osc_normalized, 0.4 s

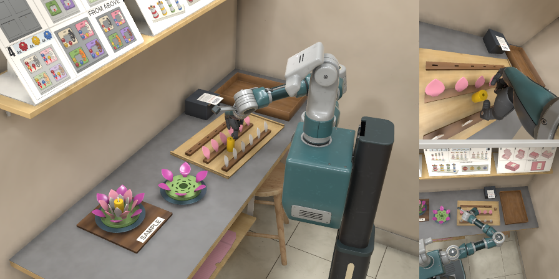R 392 -425 84, 1 0 -100, 53 -85 0, 25, tips 16 19 106, 16 75 107, 7 44 74, -10 40 66, -21 39 60. Base. Camera -10 1113 1125, 25 -79 -56, -95 -30 0

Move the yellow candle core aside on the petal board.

[0.002, -0.002, -0.030, 0.000, 0.000, 0.000, 0.48, 0.000, 0.000, 0.000, 0.000, 0.000, 0.000, 0.000, 0.000, 0.000, 0.000, 0.000, 0.000, 0.000, 0.000, 0.000, 0.000, 0.000, 0.000]
